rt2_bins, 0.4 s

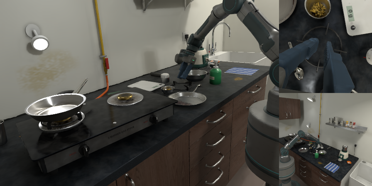R 649 -112 72, 17 44 -88, 93 -38 -1, 20. Base. Camera -131 975 435, 70 -64 -32, -69 -72 -9

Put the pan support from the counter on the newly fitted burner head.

0 139 156 102 128 129 130 199 128 128 128
